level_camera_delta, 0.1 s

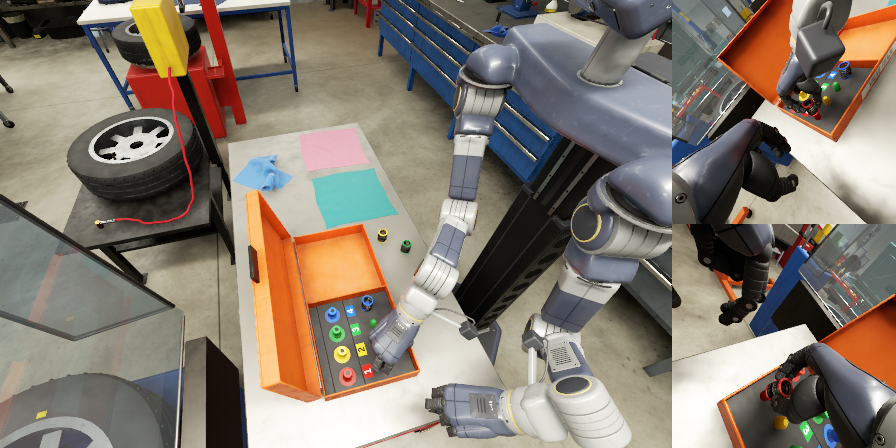R 115 725 200, -1 100 -1, -70 -1 -71, 22, tips 15 27 124, 24 63 125, 6 65 125, -10 43 56, -22 42 51. L 215 673 98, 0 100 0, 98 0 -17, 33, tips 15 -23 125, 23 -71 126, 7 -71 125, -10 -40 66, -22 -39 60. Base. Camera 817, -1 77 63, 100 1 0

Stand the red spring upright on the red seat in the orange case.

R501504500500500500484t501511497i499495499m500494497r500499500l500500500 L500500500500500500499t500500500m500500500r500500499l500500500
